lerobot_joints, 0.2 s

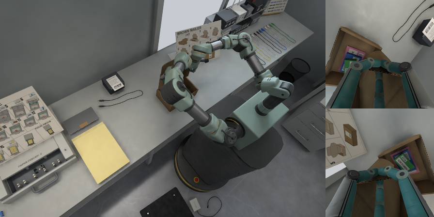R joints 110 8 -98 88 -123 112 102, 534 -7 203, 24 -16 -96, -46 85 -26, 2, tips 0 -10 143, 7 -1 142, -7 4 143. L joints 128 29 -126 104 -102 85 102, 531 194 202, 24 16 -96, 45 86 25, 1, tips 0 9 144, 8 0 142, -7 -6 144. Torso joints 296. Base. Camera 37 757 1190, 31 -38 -87, -61 -78 12
{"right_j1.pos": 109.8, "right_j2.pos": 7.8, "right_j3.pos": -97.9, "right_j4.pos": 87.9, "right_j5.pos": -122.8, "right_j6.pos": 112.3, "right_j7.pos": 102.4, "right_grip.pos": 1, "right_thumb_x.pos": 0.0, "right_thumb_y.pos": -10.4, "right_thumb_z.pos": 143.4, "right_index_x.pos": 7.5, "right_index_y.pos": -1.0, "right_index_z.pos": 141.8, "right_middle_x.pos": -7.3, "right_middle_y.pos": 4.4, "right_middle_z.pos": 143.0, "left_j1.pos": 128.1, "left_j2.pos": 28.9, "left_j3.pos": -125.6, "left_j4.pos": 104.2, "left_j5.pos": -102.4, "left_j6.pos": 85.1, "left_j7.pos": 101.8, "left_grip.pos": 1, "left_thumb_x.pos": 0.0, "left_thumb_y.pos": 9.1, "left_thumb_z.pos": 144.2, "left_index_x.pos": 7.6, "left_index_y.pos": -0.1, "left_index_z.pos": 141.5, "left_middle_x.pos": -7.4, "left_middle_y.pos": -6.0, "left_middle_z.pos": 143.8, "t1.pos": 295.6, "forward.pos": 0.0, "left.pos": 0.0, "turn_left.pos": 0.0}

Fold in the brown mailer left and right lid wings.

{"right_j1.pos": 109.6, "right_j2.pos": 12.3, "right_j3.pos": -97.1, "right_j4.pos": 93.0, "right_j5.pos": -121.6, "right_j6.pos": 107.6, "right_j7.pos": 92.5, "right_grip.pos": 0, "right_thumb_x.pos": 0.0, "right_thumb_y.pos": -8.4, "right_thumb_z.pos": 142.4, "right_index_x.pos": 6.5, "right_index_y.pos": 0.0, "right_index_z.pos": 140.8, "right_middle_x.pos": -6.3, "right_middle_y.pos": 4.4, "right_middle_z.pos": 142.0, "left_j1.pos": 128.7, "left_j2.pos": 33.3, "left_j3.pos": -125.7, "left_j4.pos": 107.0, "left_j5.pos": -102.8, "left_j6.pos": 81.5, "left_j7.pos": 89.3, "left_grip.pos": 1, "left_thumb_x.pos": 0.0, "left_thumb_y.pos": 8.1, "left_thumb_z.pos": 143.2, "left_index_x.pos": 6.6, "left_index_y.pos": -0.1, "left_index_z.pos": 140.5, "left_middle_x.pos": -6.3, "left_middle_y.pos": -5.0, "left_middle_z.pos": 142.8, "t1.pos": 295.5, "forward.pos": 0.0, "left.pos": -0.2, "turn_left.pos": 0.0}
